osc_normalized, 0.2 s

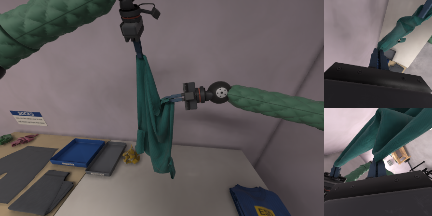R 610 27 749, 11 97 -21, -38 -16 -91, 3. L 674 159 931, 48 0 -88, -88 1 -48, 4. Base. Head 6 26. Camera 156 9 929, 89 9 -44, 10 -99 0

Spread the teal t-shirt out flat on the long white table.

[0.012, -0.050, 0.012, -0.185, 0.166, 0.013, 1.00, 0.002, -0.002, -0.001, 0.000, 0.000, 0.000, 1.00, 0.000, 0.000, 0.000, 0.000, 0.000]
